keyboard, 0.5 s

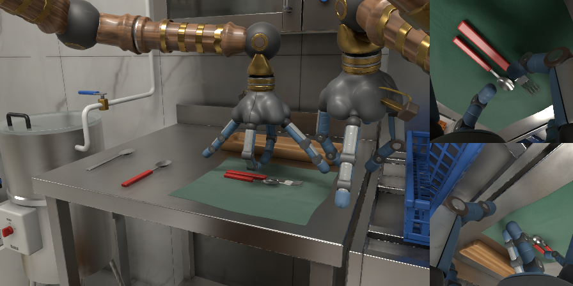R 260 223 648, 12 97 23, -88 0 47, 30, tips 0 -25 179, 146 0 157, 0 25 179, -146 0 157. L 100 285 805, 0 100 0, 47 0 88, 30, tips 0 25 163, 143 0 160, 0 -25 163, -146 0 157. Camera 321, -1 27 96, 100 3 0

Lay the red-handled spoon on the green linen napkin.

L> a86 r16 w20 q28 index -1 0 1
